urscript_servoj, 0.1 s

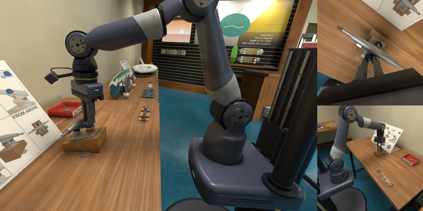R joints -7 33 76 0 71 -44, 539 60 104, 0 0 -100, 78 -62 0, 18. Torso joints 449. Base. Camera 319 515 323, -1 -95 -33, -100 -2 7
servoj([-0.1218, 0.5783, 1.3250, 0.0048, 1.2377, -0.7761])
rq_move(213)
set_torso([0.449])
set_base([0.000, 0.000, 0.0000])

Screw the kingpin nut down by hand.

servoj([-0.1229, 0.5747, 1.3292, 0.0026, 1.2345, -1.2790])
set_base([0.000, 0.000, 0.0002])
